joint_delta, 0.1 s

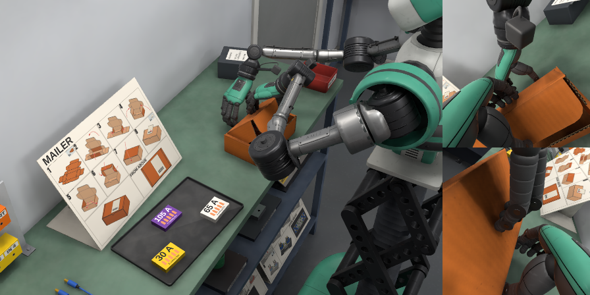R joints 51 11 -44 55 72 -75 -56, 529 -13 934, -11 0 -99, 15 99 -1, 59, tips 15 10 124, 21 84 125, 4 84 125, -13 85 122, -27 87 109. L joints 57 30 -77 115 24 -89 74, 430 3 1011, 2 1 -100, -100 6 -2, 70, tips 13 -3 124, 21 -89 125, 4 -89 125, -12 -89 122, -27 -90 109. Torso joints 391. Base. Camera -183 1241 2043, 41 -64 -65, -85 -53 -1

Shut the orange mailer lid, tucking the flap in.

R501498500494501501497500t500500500i500500500m500500500r500500500l500499500 L494500472475458541517485t501496500i500500500m500500500r500500500l500499500 B500500500
